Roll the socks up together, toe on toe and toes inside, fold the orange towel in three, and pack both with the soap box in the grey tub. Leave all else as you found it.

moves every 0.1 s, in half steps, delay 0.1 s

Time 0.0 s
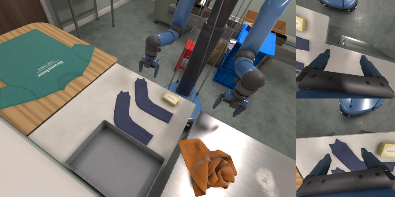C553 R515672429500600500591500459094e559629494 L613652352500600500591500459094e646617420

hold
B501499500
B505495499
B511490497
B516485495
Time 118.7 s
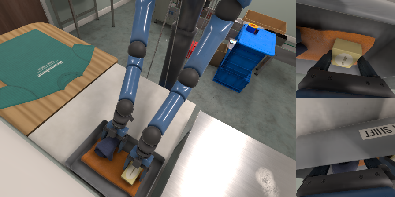C553 R471689313474586456586500449094e495619416 L500688281474586456586500449078e558619373

hold
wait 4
R502470502 L500472502
R503440505 L501440506
R504418509 L504416509
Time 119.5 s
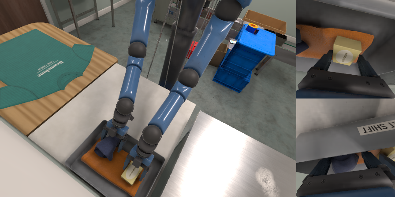C553 R471682313474586456586500449094e496622418 L500681281474586456586500449078e559622375

R507404513 L507402513
R513400522498500502500 L513400524498500500500
R520406535497500503500 L522406536496500501500
R530418553495500503500 L532418552495500503500
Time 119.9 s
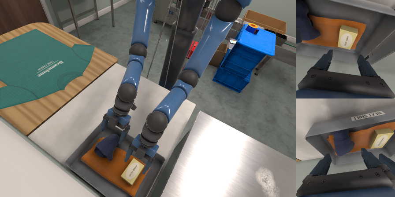C553 R474661318473585454586500449094e498628423 L504660287473585454586500449078e561628379

R537428566493500506500 L537428566491500506500
R540436571491500506500 L540436571491500506500
R540440569491500506500 L540440569491500504500
R533452556493500506500 L531452557493500504500
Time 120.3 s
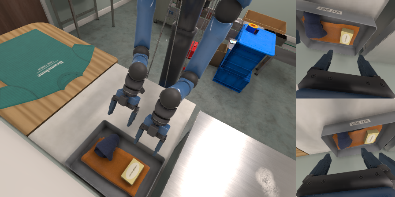C553 R483646333470580449586500449094e502637433 L513645301470580449586500449078e568639389

R523466538 L521466540497500503500
R510484518498502500500 L511484520
L503498503500500500500
hold
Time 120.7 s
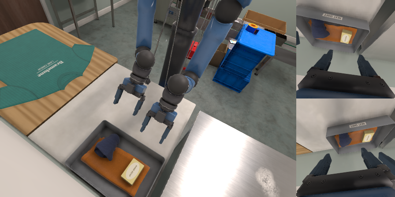C553 R486641338469579447586500449094e504640436 L516640307468579447586500449078e569641392

R500498500
L500498502
hold
hold
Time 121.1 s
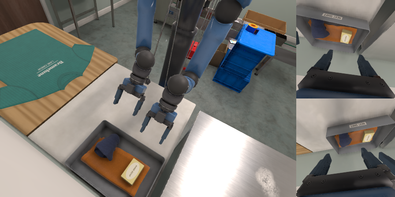C553 R486641338469579447586500449094e504640436 L516640307469579447586500449078e569641392

hold
hold
hold
hold
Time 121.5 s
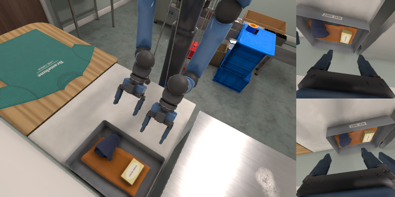C553 R486641338469579447586500449094e504640436 L516640307469579447586500449078e569641392

hold
hold
hold
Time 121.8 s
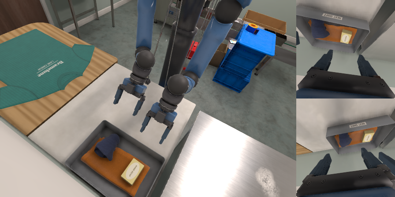C553 R486641338469579447586500449094e504640436 L516640307469579447586500449078e569641392

R500500500
done
